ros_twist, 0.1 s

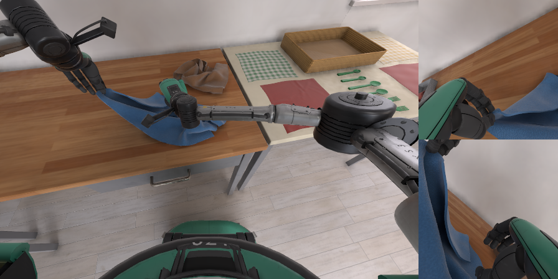R 571 148 876, 49 23 -84, 75 37 55, 40, tips 15 19 124, 21 74 125, 4 74 125, -13 75 122, -28 77 110. L 514 320 965, 1 1 -100, -82 -57 -1, 0, tips 14 -43 122, 19 -59 125, 4 -58 125, -13 -52 122, -28 -54 109. Base. Head 0 49. Camera 137 0 1267, 55 0 -84, 0 -100 0

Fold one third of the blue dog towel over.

right_twist: {linear: {x: 0.007, y: 0.021, z: -0.012}, angular: {x: 0.01, y: -0.04, z: 0.04}}
right_gripper: {position: 0.040}
right_thumb: {thumb_x: 0.000, thumb_y: 0.000, thumb_z: 0.000}
right_index: {index_x: 0.000, index_y: 0.000, index_z: 0.000}
right_middle: {middle_x: 0.000, middle_y: 0.000, middle_z: 0.000}
right_ring: {ring_x: 0.000, ring_y: 0.000, ring_z: 0.000}
right_little: {little_x: 0.000, little_y: 0.000, little_z: 0.000}
left_twist: {linear: {x: 0.000, y: 0.000, z: 0.000}, angular: {x: 0.00, y: 0.00, z: 0.00}}
left_gripper: {position: 0.000}
left_thumb: {thumb_x: 0.000, thumb_y: 0.000, thumb_z: 0.000}
left_index: {index_x: 0.000, index_y: 0.000, index_z: 0.000}
left_middle: {middle_x: 0.000, middle_y: 0.000, middle_z: 0.000}
left_ring: {ring_x: 0.000, ring_y: 0.000, ring_z: 0.000}
left_little: {little_x: 0.000, little_y: 0.000, little_z: 0.000}
cmd_vel: {linear: {x: 0.000, y: 0.000}, angular: {z: 0.00}}
head: {pan: 0.00, tilt: 0.00}
